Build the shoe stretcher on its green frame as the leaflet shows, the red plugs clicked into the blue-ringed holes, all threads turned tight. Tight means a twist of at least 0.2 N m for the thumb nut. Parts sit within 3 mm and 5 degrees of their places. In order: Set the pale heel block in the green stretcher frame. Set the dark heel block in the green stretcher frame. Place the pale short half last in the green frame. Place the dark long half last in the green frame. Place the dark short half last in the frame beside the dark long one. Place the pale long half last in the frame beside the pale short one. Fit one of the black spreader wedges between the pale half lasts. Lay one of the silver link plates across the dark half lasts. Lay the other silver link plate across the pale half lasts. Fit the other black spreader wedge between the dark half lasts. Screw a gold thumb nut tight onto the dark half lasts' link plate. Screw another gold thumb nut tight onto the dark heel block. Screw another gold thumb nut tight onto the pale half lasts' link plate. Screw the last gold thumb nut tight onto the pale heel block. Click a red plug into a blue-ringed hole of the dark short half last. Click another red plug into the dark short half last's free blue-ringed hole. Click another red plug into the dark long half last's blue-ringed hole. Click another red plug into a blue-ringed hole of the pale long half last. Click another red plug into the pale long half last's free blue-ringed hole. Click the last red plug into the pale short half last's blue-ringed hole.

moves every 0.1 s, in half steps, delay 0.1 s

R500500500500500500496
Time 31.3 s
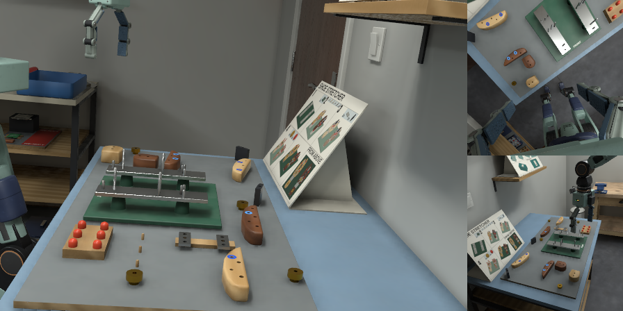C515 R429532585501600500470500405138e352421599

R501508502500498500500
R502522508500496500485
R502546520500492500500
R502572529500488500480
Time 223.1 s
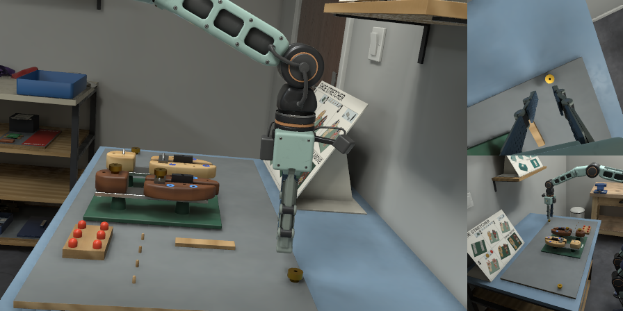C515 R536586459506600501500501400039e447493456

R526516486498480496500
R512516493
R506510499501496497500
R504506500
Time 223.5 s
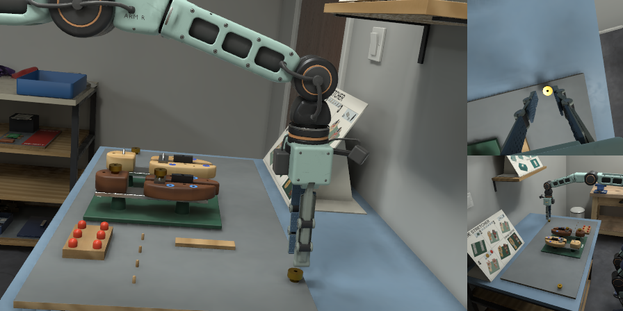C515 R539589456507600501510500400039e448503454

hold
hold
hold
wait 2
R497510495498502501500
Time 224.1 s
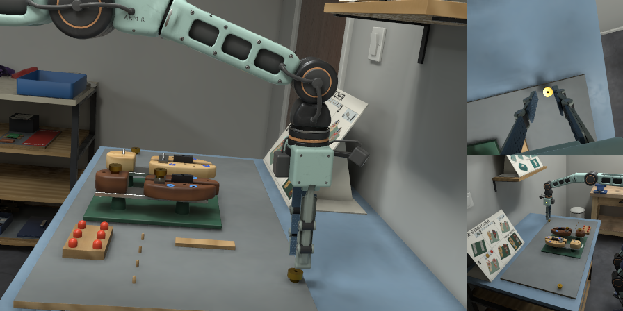C515 R540589456507600501510500400039e448503454

R492520490498504501496
R493524492
R498520496500502500500
R500516500
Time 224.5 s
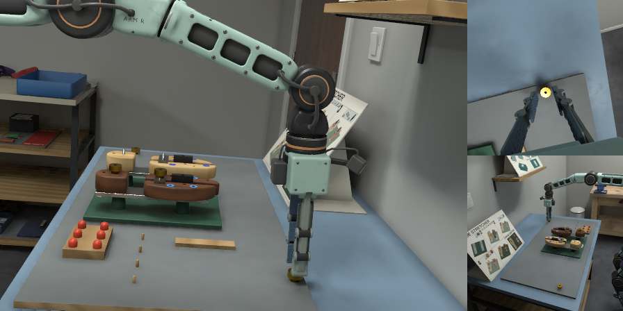C515 R539593455507600500508500400035e448504454

R500508500
hold
R500500500
R500500500500500500478
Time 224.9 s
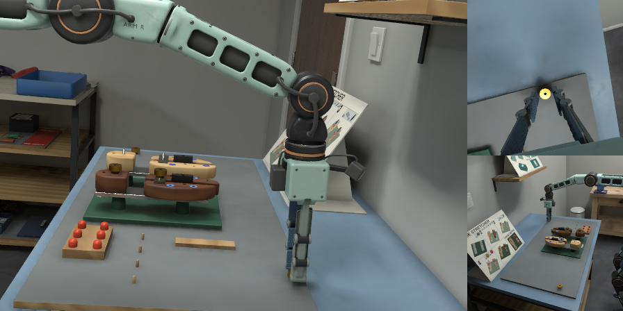C515 R539595455507600500508500400035e448505454

R500500500
hold
hold
hold
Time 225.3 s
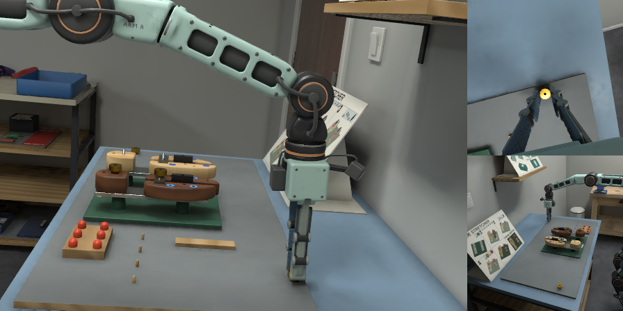C515 R539595455507600500508500400024e448505454

hold
hold
hold
R497486504500496500500
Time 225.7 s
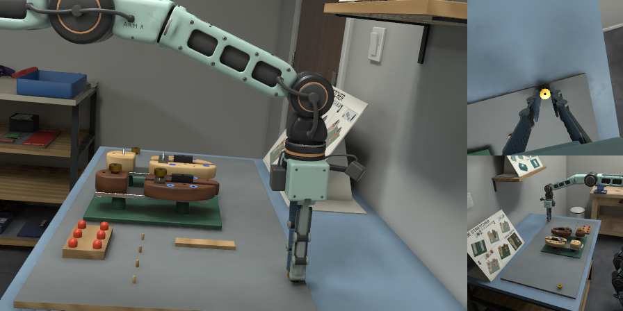C515 R539595455507600500508500400024e448505454

R494470510498488501500
R479456532496464502500
R462454555495436503500
R452456570495418503500
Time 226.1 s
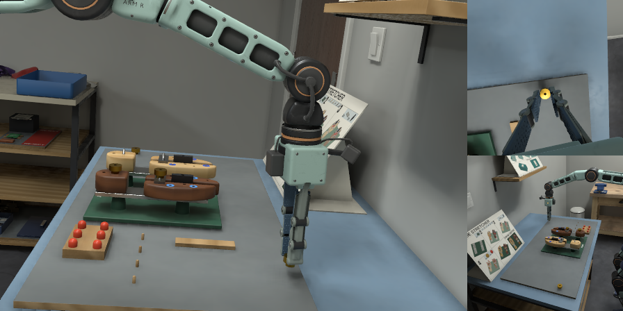C515 R534587462507600500534497406024e446490457

R446464577495408503500
R444472581496404505500
R444476581494404506500
R444478581494404506500
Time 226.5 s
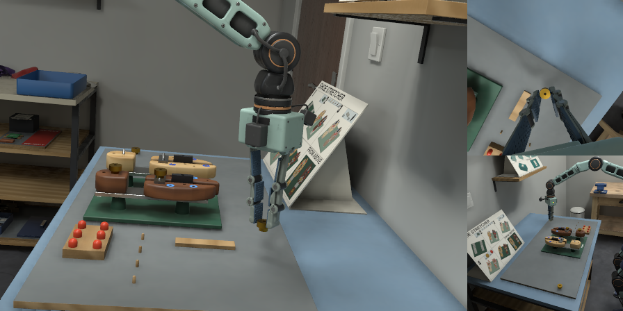C515 R522580478505600499587495451024e440474462

R445478583497404506500
R447478582497404506500
R444480581497404506500
R444478581498404505500
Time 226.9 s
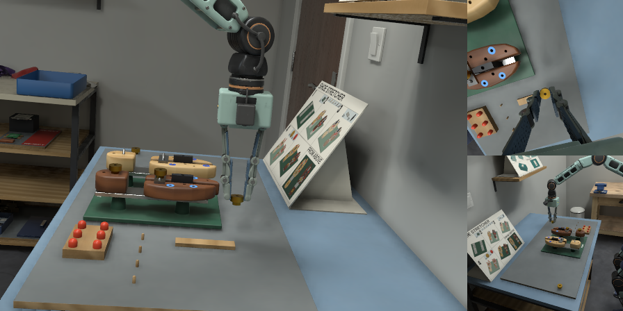C515 R509576496503600498598498521024e436466466

R444478581498402505500
R447478582498404505500
R447480582499406507500
R446478580499404507500
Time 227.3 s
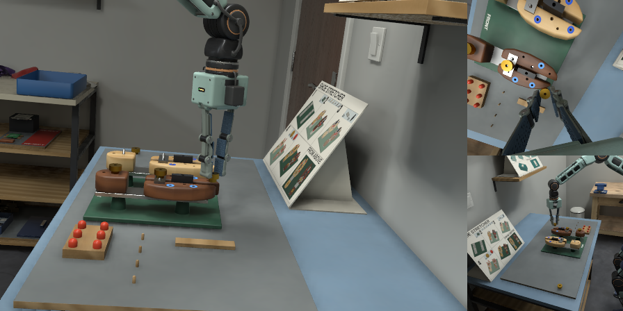C515 R497571514501600497558502581024e433463469

R446478580499404507500
R445478583499404507500
R445480583499404507500
R446484580501406506500
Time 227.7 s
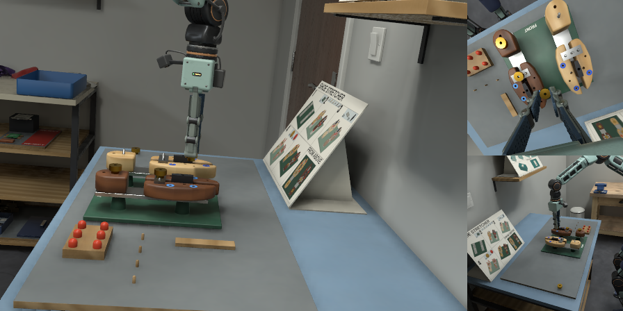C515 R485567531499600496489504599024e432462474

R446486577502408508500
R452492570502416508500
R460502561503428505500
R470512546502446504500
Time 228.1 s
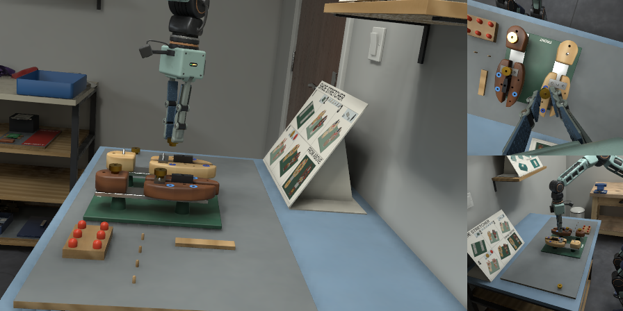C515 R474565546497600495432502574024e432466480

R479520532502462504500
R488522516501480502500
R497520506503492501500
R498512501
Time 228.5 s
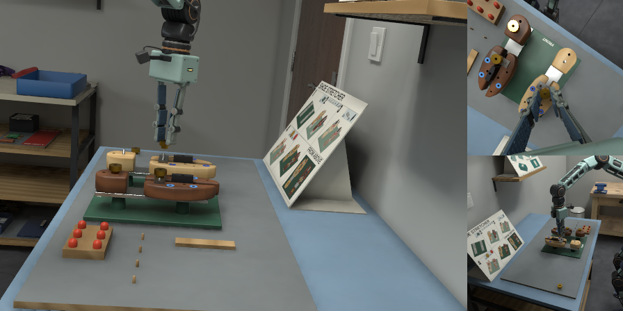C515 R471569551497600495420500560024e433469482

R500506500
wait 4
R500500500
hold
hold
R500502500
R499504498
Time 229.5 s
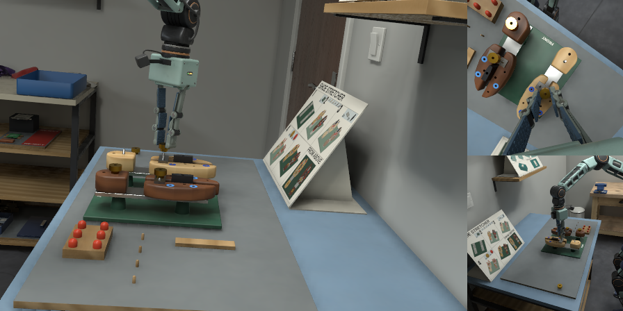C515 R471570551497600496420500560024e433469482

R499504498
R500506500
R500508500
R500510500
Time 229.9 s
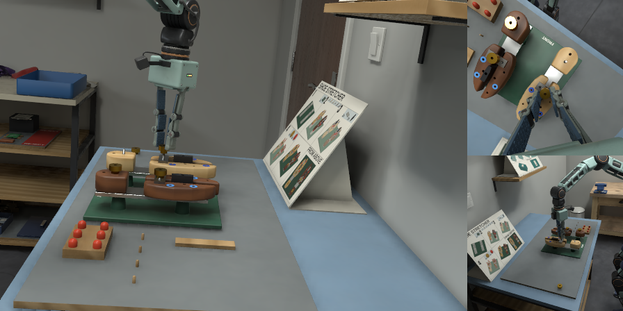C515 R471572551497600496420500560024e433470482

R500508500
R500508500
R500508500
hold
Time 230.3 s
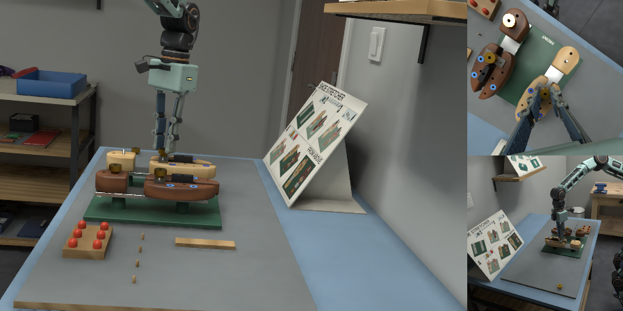C515 R471573551497600496420500560024e433471483

R500500500
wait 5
R500500500500500500510
R500500500500500500508
hold
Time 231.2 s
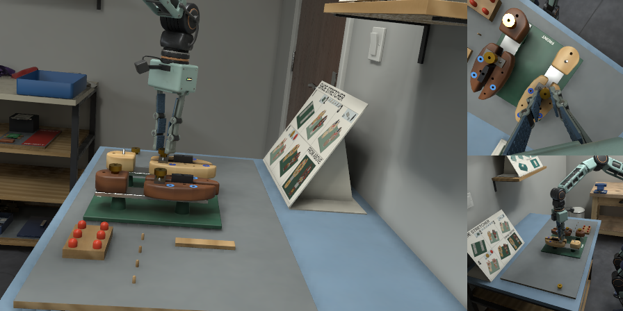C515 R471573551497600496420500560026e433471483

hold
R500500500502500499500
R499500498504500498500
R499498498504500495500
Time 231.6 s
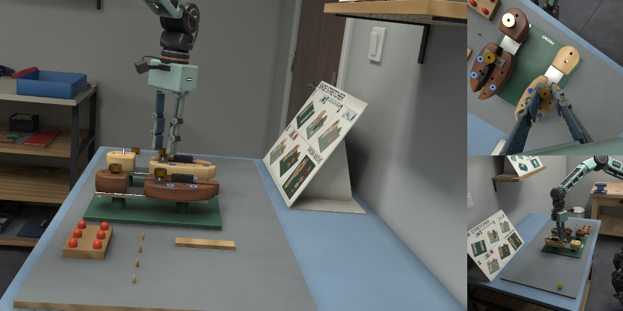C515 R471573551497600497420500560032e433470482

R500498500506500494500
R499500498504500495500
R499500498504500498500
hold
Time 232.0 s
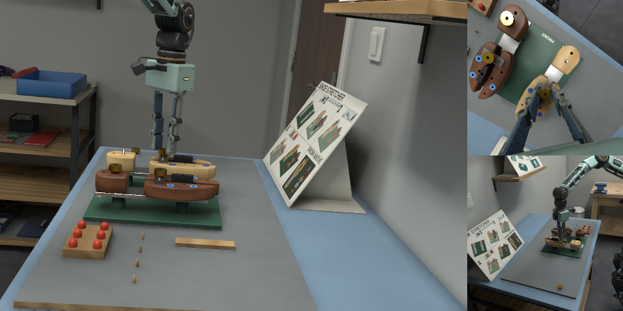C515 R471573550500600500420500560032e433467479

hold
R500500500500500500481
hold
R500500500
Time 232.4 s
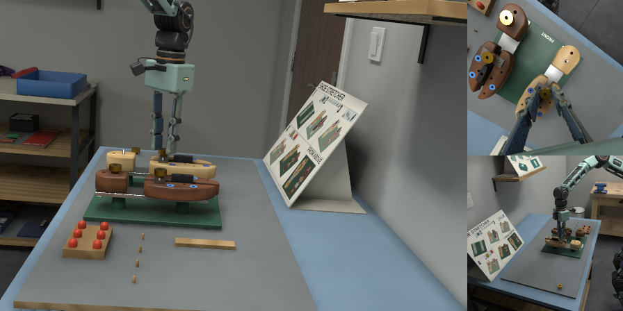C515 R471573550501600501420500560026e433467479

hold
hold
hold
hold
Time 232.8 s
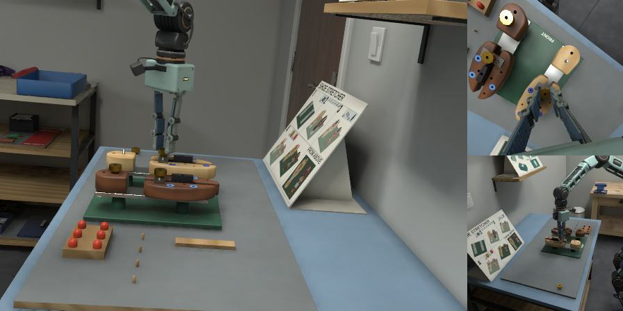C515 R471573550501600501420500560024e433467479

hold
R500500500500550500500
R500500500500600500500
R500500500498618501500
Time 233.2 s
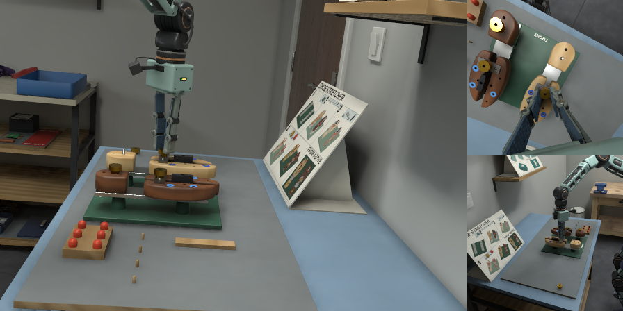C515 R471573550501600501447500585024e431465481

R500500500498618501500
R500500500499620498500
R500500500499620498500
R500500500498620501500
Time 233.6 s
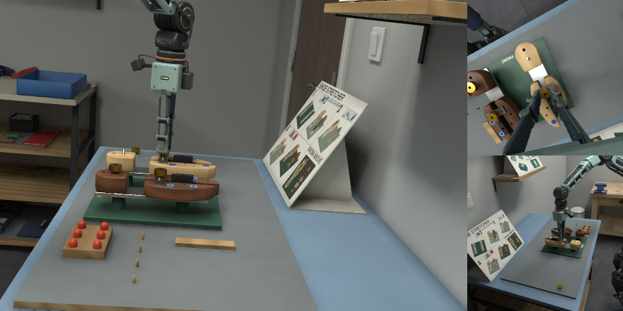C515 R471573550501600501533499594024e426462486

R500500500498618501500
R499500498497618499500
R499500498499620498500
R501500497500620500500
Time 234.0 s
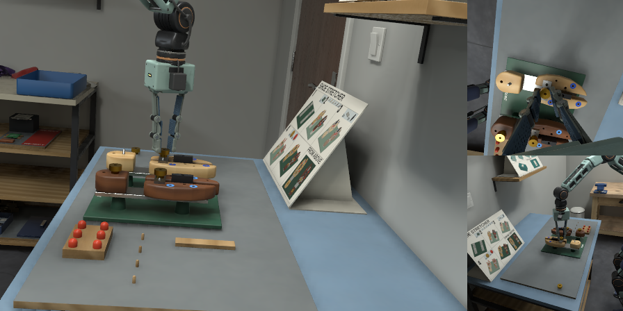C515 R471573551501600501594499533024e421459492

R501500497500620500500
R501500497498618501500
R499500498498618501500
R499500498497620499500
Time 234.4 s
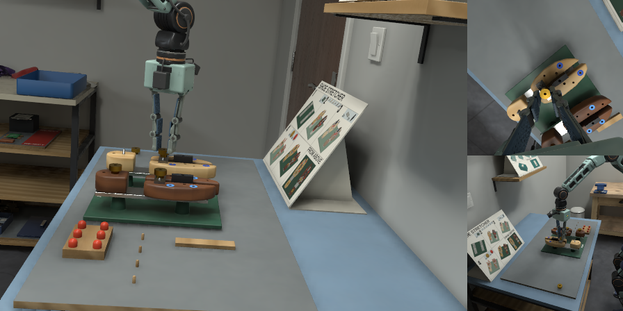C515 R471573551500600501585500448024e417458497

R501500497497620499500
R501500497498620501500
R501500497500620500500
R501500497499620498500
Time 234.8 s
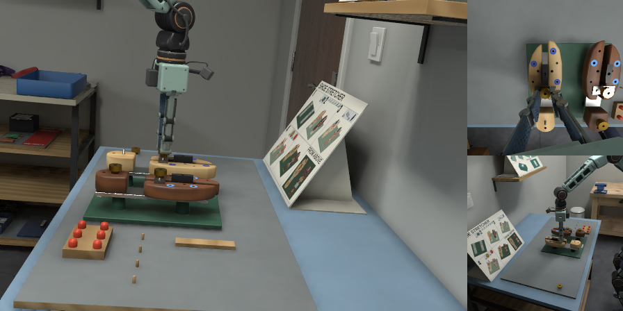C515 R471573551500600501512501401024e412458503

R501500497497618499500
R501500497497620499500
R501500497497618499500
R501500497497620499500
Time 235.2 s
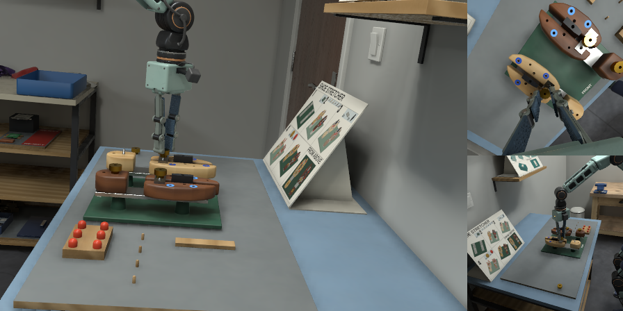C515 R471573551500600501429501429024e407459509

R501500497499618498500
R501500497499620498500
R501500497498620501500
R501500497498618501500
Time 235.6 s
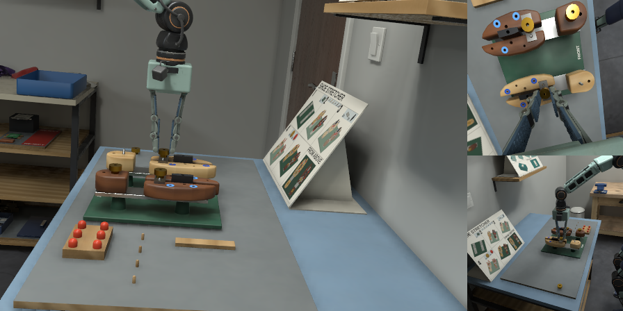C515 R470573551500600501401500511024e402461514

R501500497497618499500
R501500497499620498500
R502500499499612498500
R502500499497570499500
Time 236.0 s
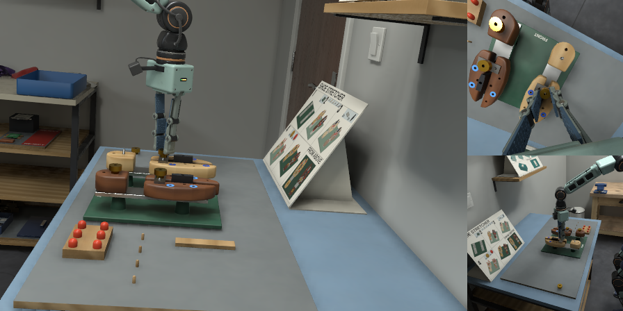C515 R470574551500600501444499583024e398465519

hold
hold
R503500496499500498500
hold
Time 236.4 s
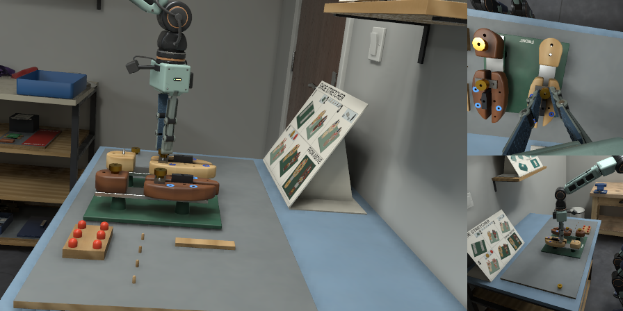C515 R470574551500600501454499589024e397465520

hold
R504500498498498501510
R504500498498498501508
hold
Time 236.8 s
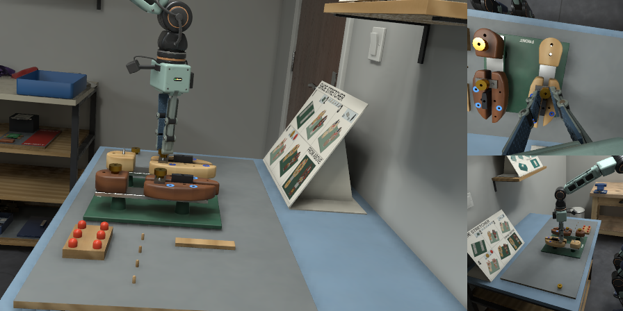C515 R471573550500600500454500589034e398466520

R498500501
R498500501499496498500
R498500501500474500500
R498500501500448500500
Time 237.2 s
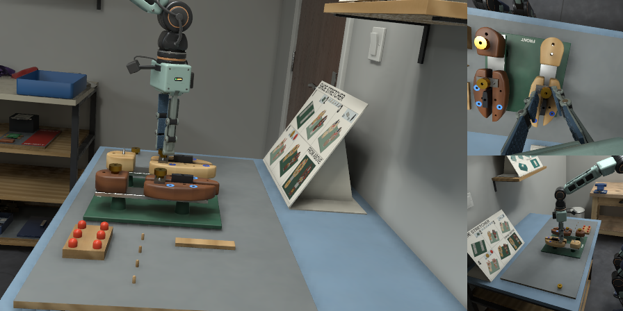C515 R471574550500600500447500585033e398465519

R500500500500418500500e508490486
R500500500500394500500
R500500500501384502500
R500500500501382502500
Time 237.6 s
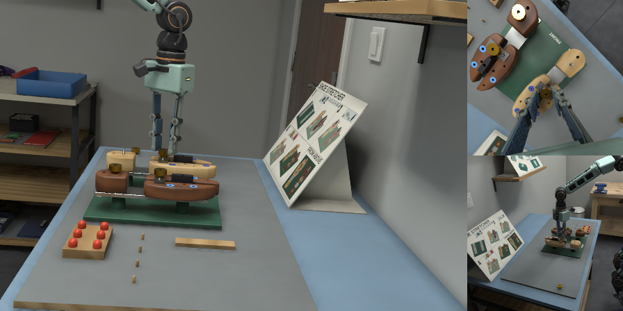C515 R471574550500600500404500528032e401463515

R500500500500380500500
R500500500500382500500
R500500500501380502500
R500500500501380502500
